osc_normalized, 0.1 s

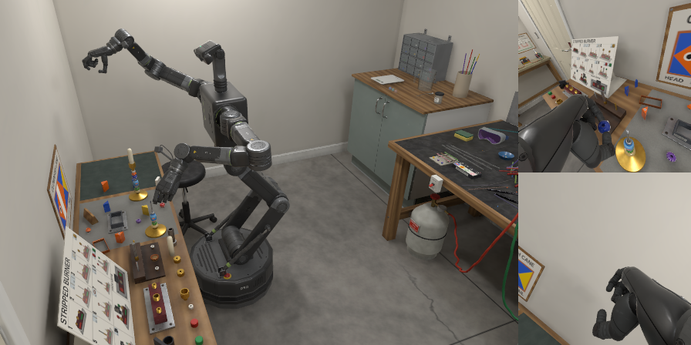R 559 -204 1382, 40 16 -90, 89 16 43, 22, tips 16 21 106, 17 72 108, 6 43 74, -10 40 66, -22 39 60. L 400 447 1021, 38 -16 -91, -51 -86 -6, 9, tips 18 -30 106, 18 -63 108, 6 -44 67, -10 -41 60, -21 -40 54. Base. Camera 464 1844 1943, -29 -81 -51, -94 34 -1

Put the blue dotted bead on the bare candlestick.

[0.003, -0.003, -0.002, 0.000, 0.000, 0.000, 0.54, 0.000, 0.000, 0.000, 0.000, 0.000, 0.000, 0.000, 0.000, 0.000, 0.000, 0.000, 0.000, 0.000, 0.000, 0.000, 0.008, -0.015, -0.004, 0.000, 0.000, 0.000, 0.88, 0.000, 0.000, 0.000, 0.000, 0.000, 0.000, 0.000, 0.000, 0.000, 0.000, 0.000, 0.000, 0.000, 0.000, 0.000, 0.000, 0.000, 0.000]
